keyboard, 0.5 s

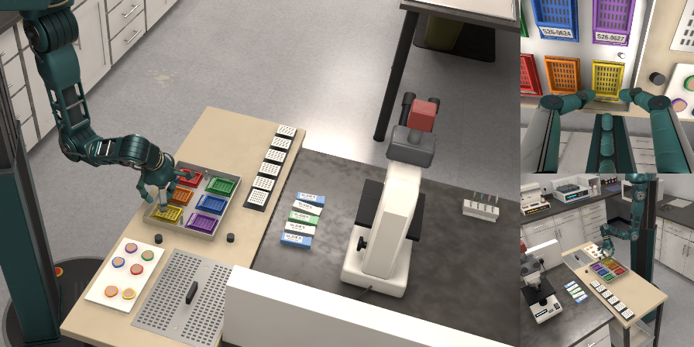R -190 1184 1189, 1 100 1, -66 1 -75, 42, tips 0 -29 152, 25 14 152, -25 15 152. Base. Camera 2136, 5 66 75, 100 -8 0

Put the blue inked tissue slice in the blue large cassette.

> a48 s105 e21
